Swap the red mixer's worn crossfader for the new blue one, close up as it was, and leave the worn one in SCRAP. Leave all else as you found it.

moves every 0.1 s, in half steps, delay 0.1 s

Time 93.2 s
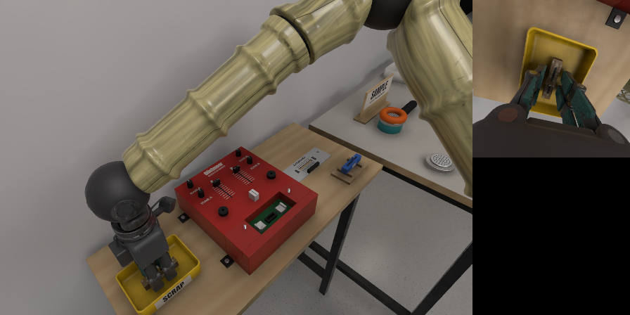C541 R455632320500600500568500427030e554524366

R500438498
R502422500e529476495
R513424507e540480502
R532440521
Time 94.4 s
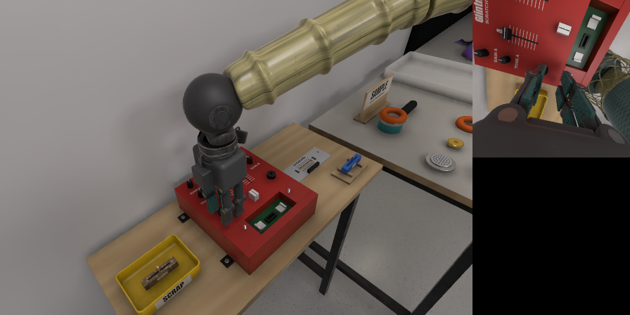C541 R492611343499600500569500427030e601521375

R601500562e620534509
R601498562502498498500e618538503
R599500561e619542499
R599500561e617548495
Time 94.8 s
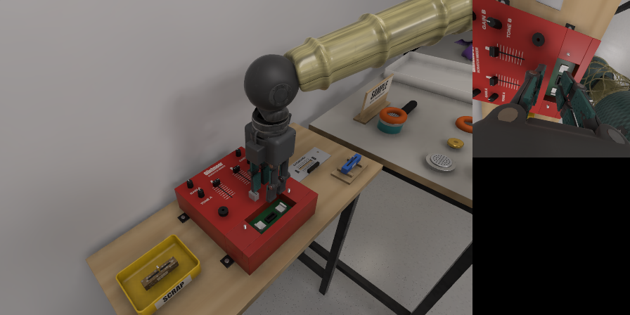C541 R515611357499600500569501428030e628528377

R601500562500500498500e614552489
R599498563e612556484
R599500563500498498500e606560482
R599500563e603564477
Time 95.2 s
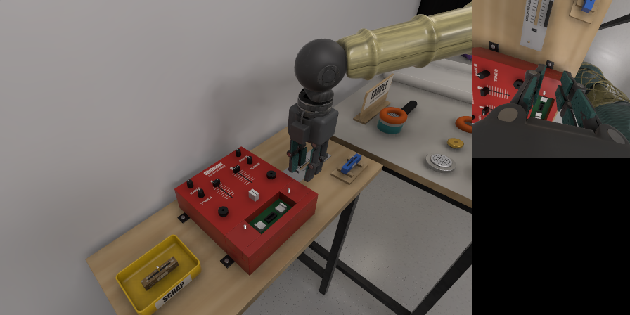C541 R534611369499600500569501428030e653540375

R601500562e597568473
R599500561e587570472
R597500563
R591506559
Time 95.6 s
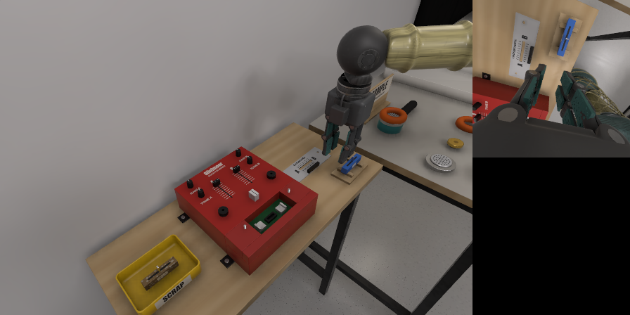C541 R556611383499600500570500429030e675556370

R568522543500498498500
R542536528
R517538514
R504530502
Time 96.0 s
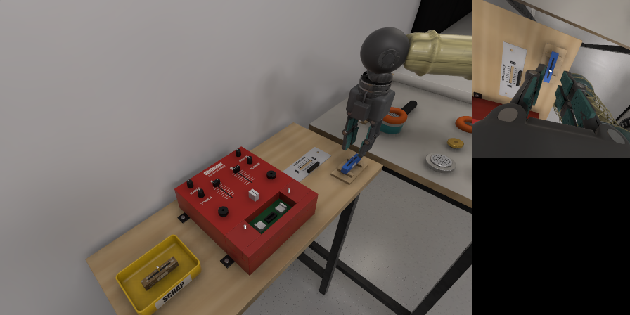C541 R571617393499600499571500429030e687568365

R500516500
hold
hold
hold
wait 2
